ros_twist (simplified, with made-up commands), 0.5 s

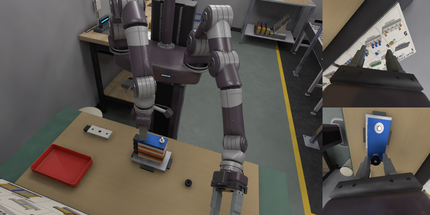R 426 79 168, -1 -1 -100, 96 28 -1, 38. L 639 408 179, 94 3 -34, 24 65 72, 57. Base. Camera 926 283 784, -72 -21 -66, -32 94 6

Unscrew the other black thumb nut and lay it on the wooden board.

right_twist: {linear: {x: -0.001, y: 0.000, z: 0.001}, angular: {x: 0.01, y: -0.01, z: -1.84}}
right_gripper: {position: 0.000}
left_twist: {linear: {x: -0.035, y: -0.140, z: -0.043}, angular: {x: 1.20, y: -0.36, z: -1.20}}
left_gripper: {position: 0.060}
cmd_vel: {linear: {x: 0.000, y: 0.000}, angular: {z: 0.000}}
